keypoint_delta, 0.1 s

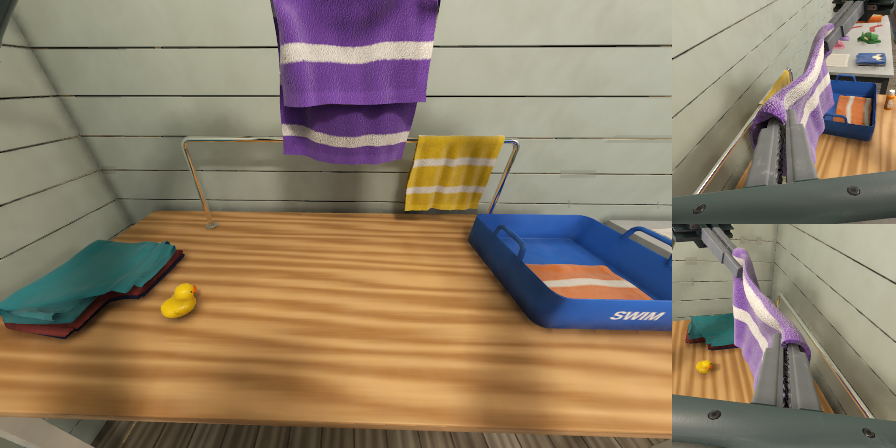R 148 -134 494, -85 35 40, 43 0 90, 3. L -83 -133 497, 86 35 37, 39 1 -92, 5. Base. Head 0 32. Camera 511, 0 53 85, 100 0 0

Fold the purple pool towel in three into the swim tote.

R500506473502506494497506487 L498507472500504495505504488 B500500500
